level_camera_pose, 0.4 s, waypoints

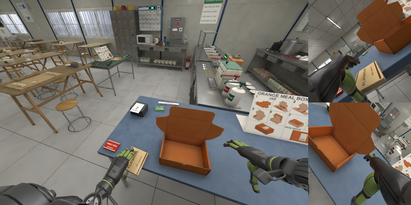R 346 469 181, -1 100 0, -6 0 100, 96, tips 15 -36 106, 21 130 107, 4 130 108, -13 131 104, -31 125 83. L -126 588 245, 24 78 58, -29 63 -72, 96, tips 14 29 113, 21 -98 126, 4 -100 125, -13 -100 122, -28 -93 108. Base. Camera 627, 0 61 79, 100 0 0
R587617295499600500494500600096t500500500i500500500m500500500r500500500l500500500 L469647311524578558471563428096t500500500i500500500m500500500r500500500l500500500 B500500500

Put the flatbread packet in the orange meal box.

Rt500500501i500499500 L466651306534547582483589457096t501502499i500517500m500519500r500520500l500519501
